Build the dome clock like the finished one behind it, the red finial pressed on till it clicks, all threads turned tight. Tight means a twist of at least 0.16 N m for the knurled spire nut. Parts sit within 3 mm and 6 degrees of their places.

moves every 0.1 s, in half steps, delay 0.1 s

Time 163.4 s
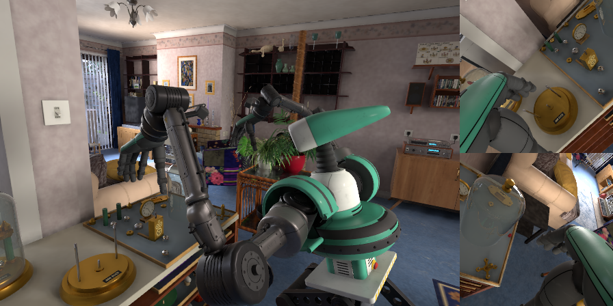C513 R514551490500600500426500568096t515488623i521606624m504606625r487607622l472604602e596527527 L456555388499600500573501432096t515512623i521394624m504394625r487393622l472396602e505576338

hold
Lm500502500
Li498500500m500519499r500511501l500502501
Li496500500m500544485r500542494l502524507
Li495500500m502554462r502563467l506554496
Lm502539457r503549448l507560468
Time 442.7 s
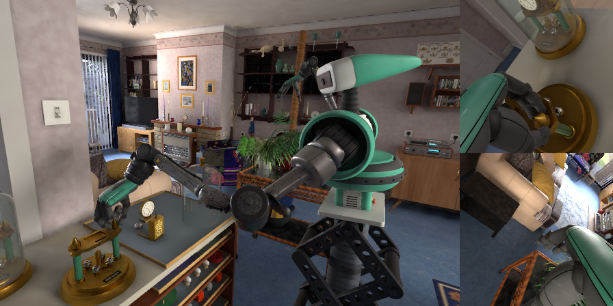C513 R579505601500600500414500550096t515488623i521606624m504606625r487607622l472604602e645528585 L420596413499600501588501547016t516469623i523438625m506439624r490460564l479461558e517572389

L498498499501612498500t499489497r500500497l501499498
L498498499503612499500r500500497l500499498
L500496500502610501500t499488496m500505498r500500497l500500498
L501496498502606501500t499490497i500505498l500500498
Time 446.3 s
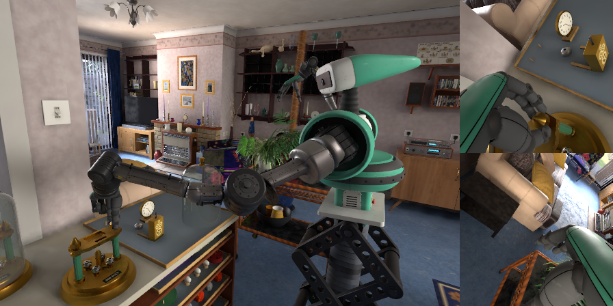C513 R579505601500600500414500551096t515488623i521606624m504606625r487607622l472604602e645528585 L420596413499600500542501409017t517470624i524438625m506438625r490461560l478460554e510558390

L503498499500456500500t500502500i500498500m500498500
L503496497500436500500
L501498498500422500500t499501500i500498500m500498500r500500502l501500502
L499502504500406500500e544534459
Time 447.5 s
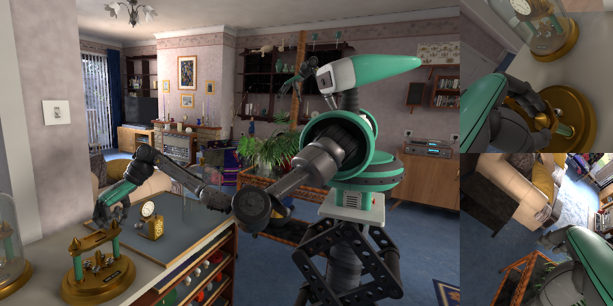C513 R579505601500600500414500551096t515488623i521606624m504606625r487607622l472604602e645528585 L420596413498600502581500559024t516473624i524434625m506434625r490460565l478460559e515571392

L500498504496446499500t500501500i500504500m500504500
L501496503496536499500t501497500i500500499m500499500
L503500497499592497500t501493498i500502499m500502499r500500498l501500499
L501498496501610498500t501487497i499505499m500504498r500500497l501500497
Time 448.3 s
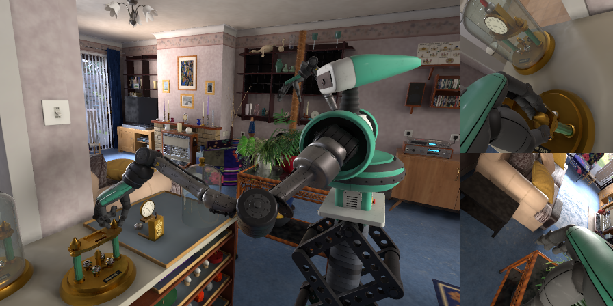C513 R579505601500600500414500551096t515488623i521606624m504606625r487607622l472604602e645528585 L420596413499600500599501513015t516468624i524439625m506438624r490460563l479460556e520570383

L500496500502610501500r500500497l501499498
L501496498502608501500r500500497l500499498
L500496500503598499500t500493498i499504499m500503499r500500499l500500499
L500496500503582499500t500501500i499500500m500500499r500500502l500501501
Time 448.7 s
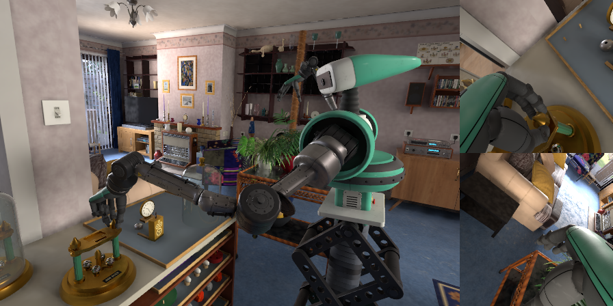C513 R579505601500600500414500551096t515488623i521606624m504606625r487607622l472604602e645528585 L420596413499600500577501437014t516468624i524439625m506439625r490460559l479459553e518566381

L499498502502570501500i500499500m500499500r500500502
L501498503499560502500t499501500i500499500m500498500
L503498503500536500500t499502500i500498500m500497500
L502498501500514500500
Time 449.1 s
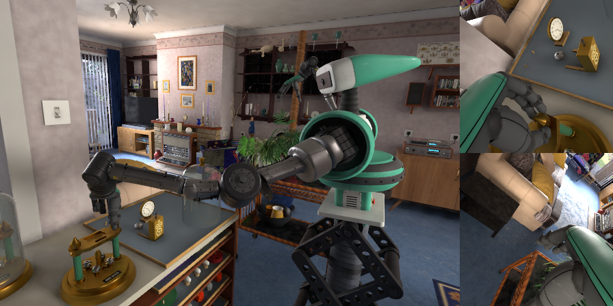C513 R579505601500600500414500551096t515488623i521606624m504606625r487607622l472604602e644528585 L420596413499600501534501406018t516471624i524438625m506437625r491460560l479460554e507556393

L500498500
hold
L500500500500492500500
L499500497500468500500
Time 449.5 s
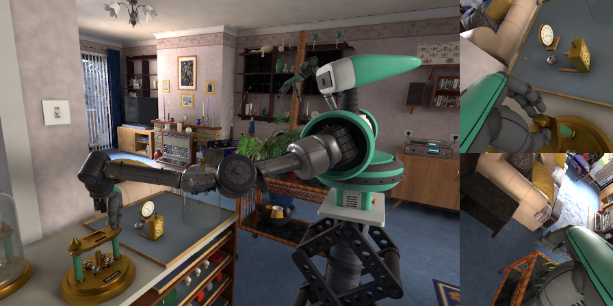C513 R579505601500600500414500551096t515488623i521606624m504606625r487607622l472604602e645528585 L420595413499600501528501404022t516472624i524436626m506435624r491460560l479460554e506553396

L500500496500446500500
L501498496500436500500
L501498498500422500500i500498500m500499501r500500502l500500502
L499500502500406500500l500500503
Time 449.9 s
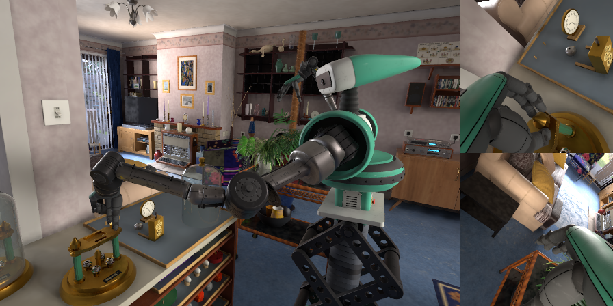C513 R579505601500600500414500551096t515488623i521606624m504606625r487607622l472604602e644528585 L420595413499600500558501419022t516472624i524436626m506435624r491460560l479460554e514562386

L499500504502398501500m500499500r500500502l500500502
L499498504502394501500t500501500i500499500r500500502l500500502
L499498502502392501500m500499500r500500502
L499500502500390500500r500500502l500500502
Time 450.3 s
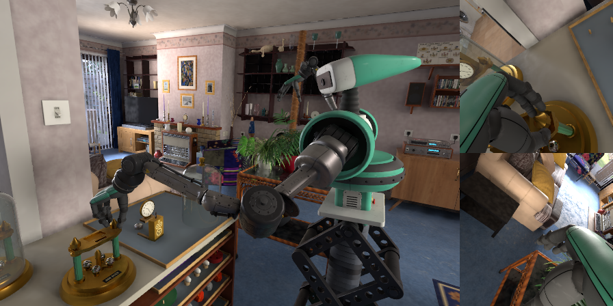C513 R579505601500600500414500551096t515488623i521606624m504606625r487607622l472604602e644528585 L420595413499600500598501479023t516472624i524434626m506434625r491460563l478460557e521567378

L499500502501388498500
L501498503501388498500r499500502
L501498503501388498500t500496500i500506500m500505500
L501500503499388497500
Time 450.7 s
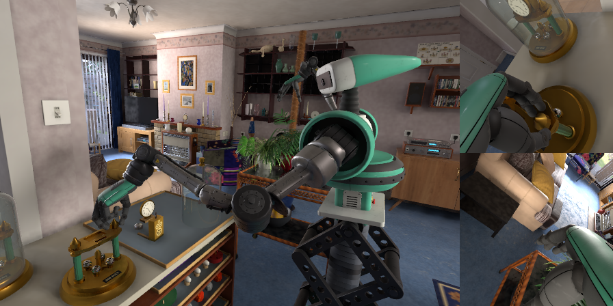C513 R579505601500600500414500551096t515488623i521606624m504606625r487607622l472604602e644528585 L420596413499600502582500558025t515473624i524433626m506433625r490460565l478461559e515570390

L503500503498438499500t500501500m500505500
L501498503498526499500t500497499i499501499m500500499
L501498498499588497500t500492498i499503498m500502498r500499498l501500498
L501498496498610499500t501486496i499505498m500505497r500500497
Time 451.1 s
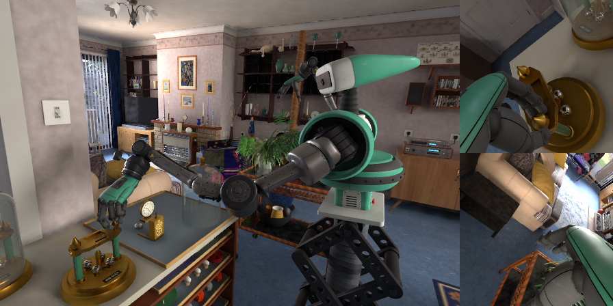C513 R579506602500600500414500550096t515488623i521606624m504606625r487607622l472604602e644528585 L420596413498600501556500583018t515471624i524439625m506437625r490460566l478460559e511569400

L501498498500612500500t500486496i499506498l501500497
L500498500500612500500t500486496m500505498r500500497e534482423
L498498499500610500500t499487496i499507498r500500497l501500498
L499498497503608499500r500500497l500500498
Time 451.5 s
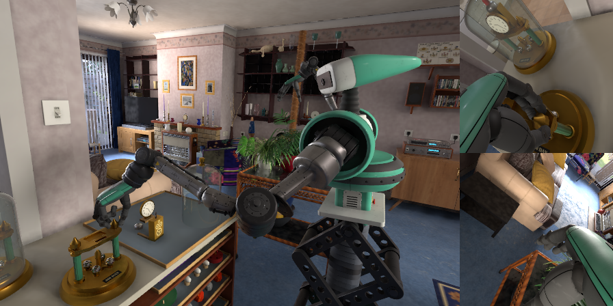C513 R579505601500600500414500551096t515488623i521606624m504606625r487607622l472604602e645528585 L420596414499600500599501515015t517469624i524439625m506439624r490460563l479460556e520569382

L499496497503608499500r500500497l500500498
L499496497502608501500t498487496l500499498
L499496497502600501500t499492498i499504499m500503499l500500499
L500496500502584501500t500499500i500501500m500501500r500500501l500500501
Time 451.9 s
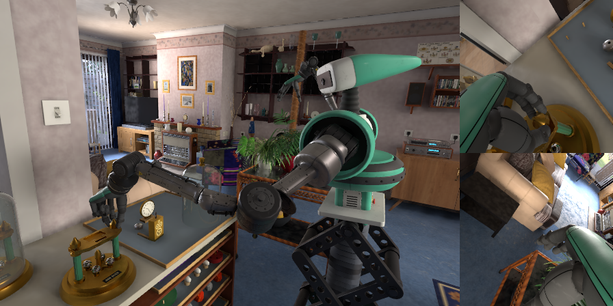C513 R579505601500600500414500551096t515488623i521606624m504606625r487607622l472604602e645528585 L420596413499600499580500440015t517469624i524439625m506439624r490460559l479460554e518565380

L500496500502572501500t500501500i500499500m500499500
L499498502503562499500t500502500m500498500
L501498503503518499500t500502500i500499500m500498500
L502496501500466500500
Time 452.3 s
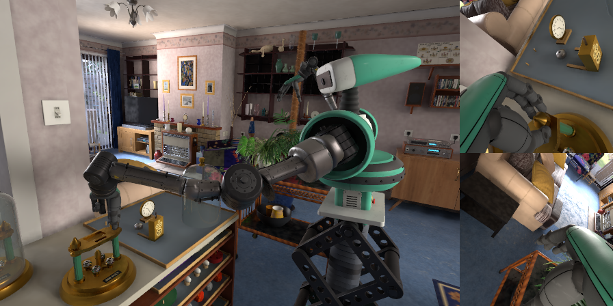C513 R579505601500600500414500551096t515488623i521606624m504606625r487607622l472604602e645528585 L420596413499600501536501407018t517470624i524437625m506437624r490460560l478460554e508556392

L503496497500440500500i500499500
L503498497500426500500i500498500r500500501l501500501
L500502500500410500500e546534449
L499502504502398501500e534536473
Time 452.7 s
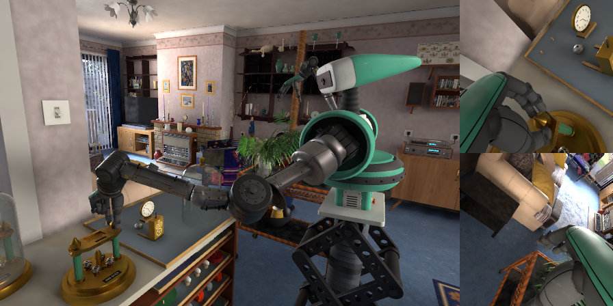C513 R579505601500600500414500551096t515488623i521606624m504606625r487607622l472604602e645528585 L420595413499600500568501426021t517472624i524436625m506436624r490460561l478460555e516563383

L499500504502394501500
L497498503502392501500t499500500m500499500r500500501l500501501
L499498502500390500500t499501500i499499500r500500502l500500502
L500498500500388500500l500500502
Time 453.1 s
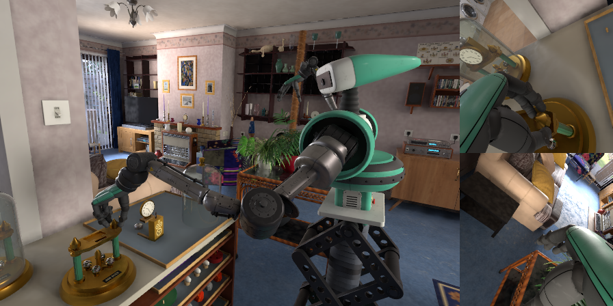C513 R579505601500600500414500551096t515488623i521606624m504606625r487607622l472604602e645528585 L420596413499600501600501495022t517472624i524435625m506436624r490460562l479460556e521569380

L500498500501388498500t499500500i500499500r500500502
L501500503499388497500t499497501i500505500m500503501r500499503l500501503
L500500504499388497500t499496500i500505500
L502498505498424499500t500501500m500504500
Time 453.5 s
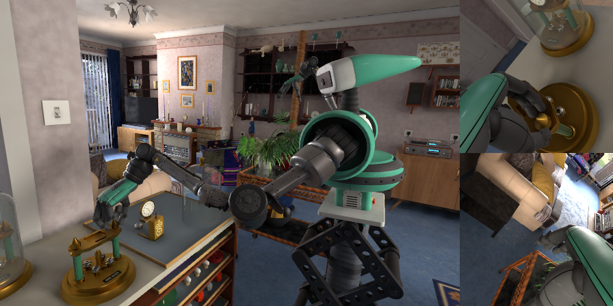C513 R579505601500600500414500551096t515488623i521606624m504606625r487607622l472604602e645528585 L420596413498600502571500570022t515472624i524435625m506435625r490460565l478461558e514571395

L501498503498508499500t501496499i500500499m500500499l501500500
L501498498499578497500t501491498i499502499m500503498r500500498l501499498
L503498497499608497500t501485496i499505498m500505497r500500497l501500497
L501498498500612500500t500485495m500505498r500500497l501500497
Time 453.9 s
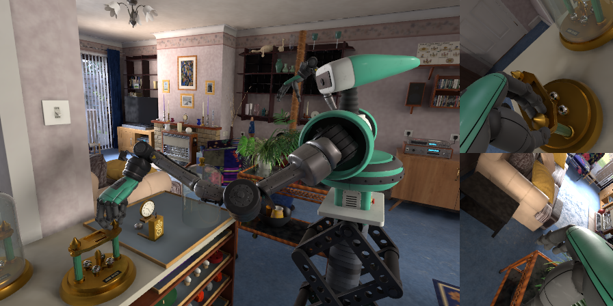C513 R579506602500600500414500550096t515488623i521606624m504606625r487607622l472604602e645528585 L419596413498600501560500580018t516471624i524438625m506437625r490460566l479461560e513571397

L498498499502612501500i499507498m500506498r500500497l501500497
L498498499502612501500t498487496r500500497
L499496497502610501500r500500497l500500498
L499496497502606501500r500500497l500500498
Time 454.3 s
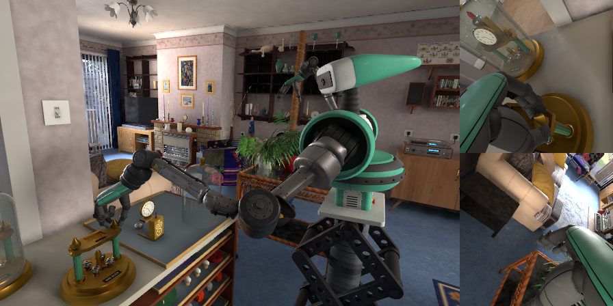C513 R579505601500600500414500551096t515488623i521606624m504606625r487607622l472604602e645528585 L420596414499600500600501499015t517468624i523439625m507438624r490460562l479461555e520570382

L499496497502606501500
L500494496502604501500t499490498i500504499m499504499l500500499
L499496497502588501500t500497500i500501500m500501500r500500501l500500501
L498496499502574501500t500501500i499500500m500499500
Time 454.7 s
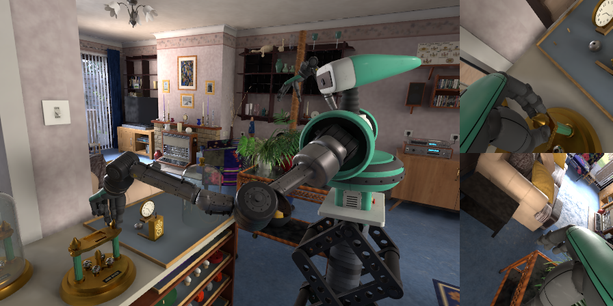C513 R579505601500600500414500551096t515488623i521606624m504606625r487607622l472604602e645528585 L420596413499600500570500429015t517468624i523439625m507438625r490460559l479461553e516565383

L499498502502566501500t499501500i499499500
L499498502502528501500t499502499i500499499m500498499
L500496500500476500500i500499499
L501496496500444500500
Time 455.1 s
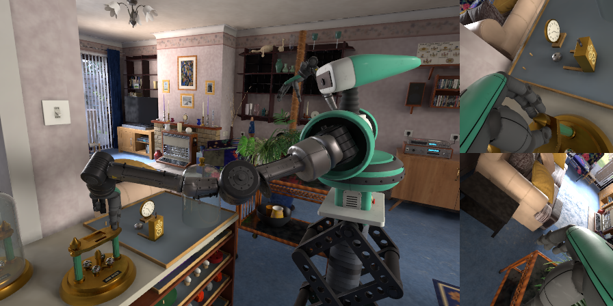C513 R579505601500600500414500550096t515488623i521606624m504606625r487607622l472604602e645528585 L420596413499600501536501407020t517472624i523437625m507437625r491460560l479461554e508556393

L503498499500428500500
L502500501500412500500
L499500502502400501500i500501500
L499500504502396501500
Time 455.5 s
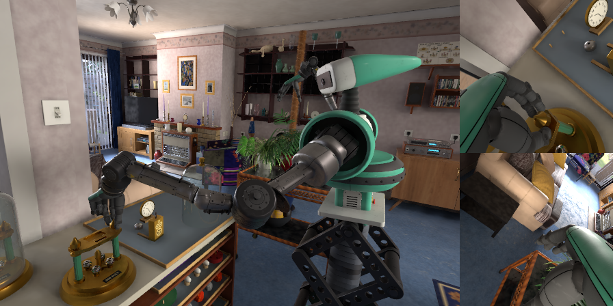C513 R579505601500600500414500551096t515488623i521606624m504606625r487607622l472604602e645528585 L420595413499600500578501437021t517471624i523435625m507435624r491460560l479461554e518565381

L499498504503394499500
L499498502503390499500
L499500502500388500500i500499500
L499498502500388500500
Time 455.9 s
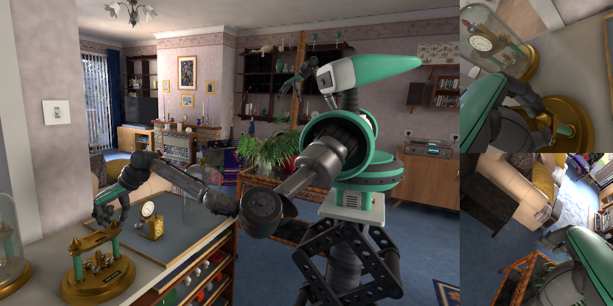C513 R579505601500600500414500551096t515488623i521606624m504606625r487607622l472604602e645528585 L420595413499600501599501511021t517472624i523436625m507435624r491460560l479461554e520569381

L501498503501388498500t498499501i500501501m500501501r499500506l500500505
L501500503499388497500t499502501i500502501m500503501
L500500504499410497500i500503500l500500504
L500498504498490499500t500496499i500501499m500501500r500500501
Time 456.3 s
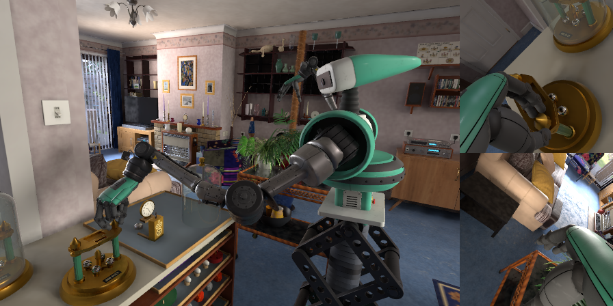C513 R579505601500600500414500551096t515488623i521606624m504606625r487607622l472604602e645528585 L420596413498600502558500581021t515473625i523436626m507436625r490460565l479461558e512569399

L502498501498568499500t500488498i500504499m500503499r500500498l501500499e526514433
L503498497498604499500t501483495i499506498m499506497r500500497l501500497
L501498498501612498500t501485495i499506498m499506497
L499498497501612498500t499486495i499506498m500507497r500500497l501500497
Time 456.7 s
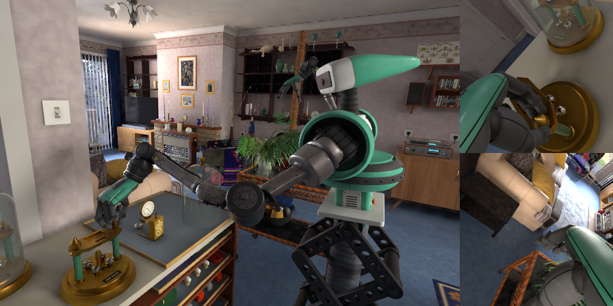C513 R579505601500600500414500551096t515488623i521606624m504606625r487607622l472604602e644529585 L420596413498600500579501561015t517469624i523439625m506438625r490460564l479461558e515570392

L498498499502612501500t498486496m500506498r500500497
L498496499502610501500l501500498
L499496497502608501500r500499497l500500498
L499496497502606501500l500500498
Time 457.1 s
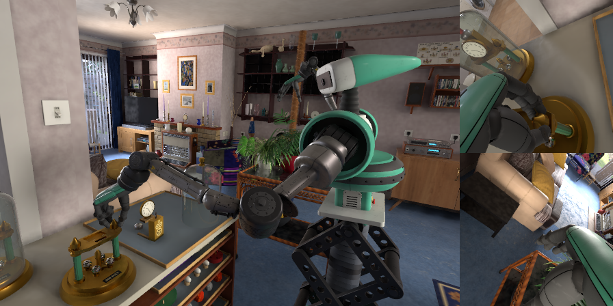C513 R579505601500600500414500550096t515488623i521606624m504606625r487607622l472604602e644528585 L420596414500600500599500483014t517468624i523440624m506438625r490460561l479461555e521568379

L500494496502604501500t498489497i500505499m500505498r500500498
L499496497502592501500t499496499i500502499m500502499r500500501l501500500
L498496499502578501500t500501500i499500500m500500499l500500501
L499496502502570501500t499501500i499499500m500499500r500500502
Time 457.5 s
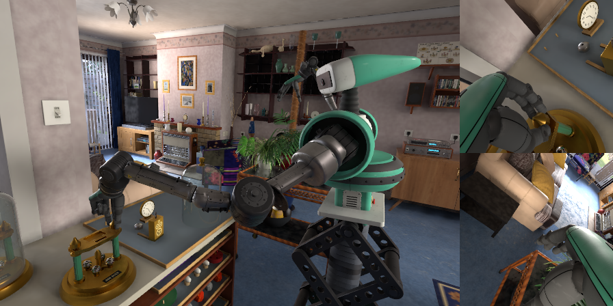C513 R579505601500600500414500551096t515488623i521606624m504606625r487607622l472604602e645528585 L420596413499600500567500426015t517468624i524439625m506438625r490460559l479461553e514563385

L501496503503552499500t499502500i500499500m500498500
L501496503503526499500t499502499i500499499m500498500
L501498503m500498500
hold
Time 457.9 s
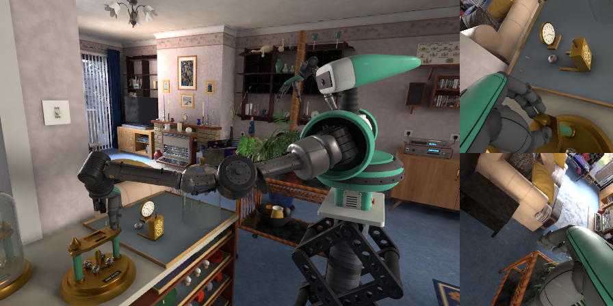C513 R579505601500600500414500550096t515488623i521606624m504606625r487607622l472604602e644528585 L420595413499600501528501404020t517471624i523437625m506436625r490460561l478461554e506553395

hold
L499498497500472500500
L499498497498444499500
L503498497500434500500
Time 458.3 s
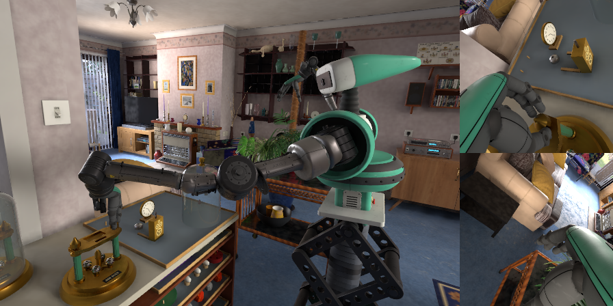C513 R579505601500600500414500551096t515488623i521606624m504606625r487607622l472604602e645528585 L420595413499600501536501407022t517472623i523436624m506435625r490460561l478461554e508556393

L503498499502424501500l501500501
L499500502500408500500t499500501i500500501r500500501
L499502504500398500500e535532475
L499500504502394501500l500500501
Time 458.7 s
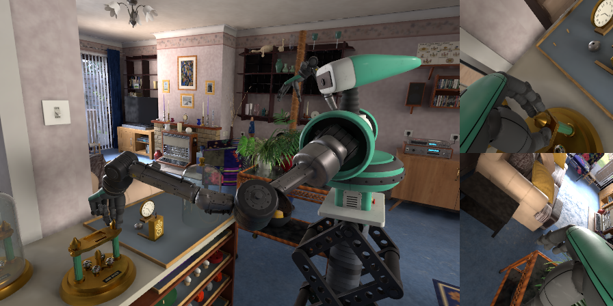C513 R579505601500600500414500551096t515488623i521606624m504606625r487607622l472604602e644528585 L420595413499600500581501442022t517472624i523435625m506435625r490460561l479461555e518565380

L499498502502392501500i500499500m500499500r500500502l500500502
L499500502500390500500
L499498502500390500500t499501500i500498500r500500502l500500502
L501498503501388498500r500500502l500500502
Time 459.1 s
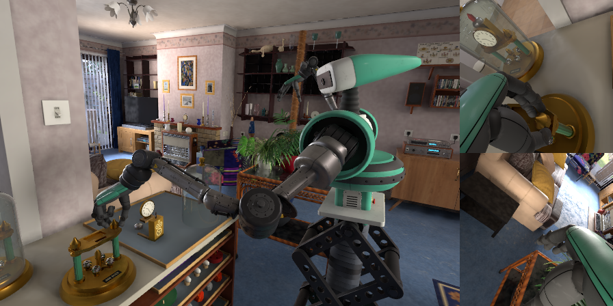C513 R579505601500600500414500551096t515488623i521606624m504606625r487607622l472604602e645528585 L420596413499600501598501518023t516472624i523435625m506434625r490460563l479461557e520570383

L502500501499388497500t499495500i500504500m500504500r500500503l500500502
L501500503499388497500r500500502
L500498504498430499500i500504500m500504500
L501496503498518499500t501497499i501500500m500499500
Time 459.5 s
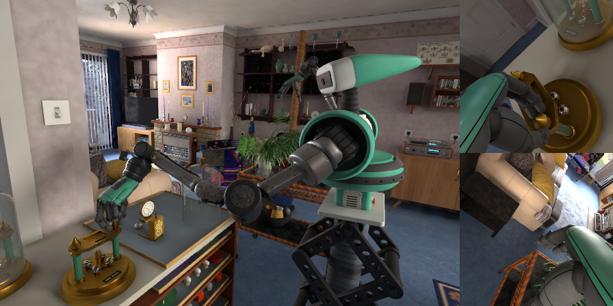C513 R579505601500600500414500551096t515488623i521606624m504606625r487607622l472604602e645528585 L420596413498600502553499585019t514471625i523437625m506437625r490460566l478461559e511569401

L501498498499584497500t501493498i500503499m500502499r500500498l501500499
L501498496501608498500t501487496i499505498m500505498r500500497l501500497
L501498498500612500500t500485495i499506498m500506497r500500497
L500498500500612500500t499485495i499506498m500507497r500500497l501500497e535488421
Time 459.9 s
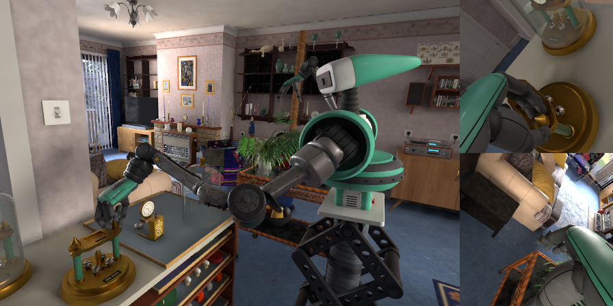C513 R579505601500600500414500551096t515488623i521606624m504606625r487607622l472604602e645528585 L420596413499600501583500556016t516469624i524439625m506438625r490460564l479461558e516572392

L498498499500612500500m500506498r500500497
L498496499502610501500r500500497l500500498
L499496497502606501500t498486496r500500497l500500498
L499496497502606501500l500500498
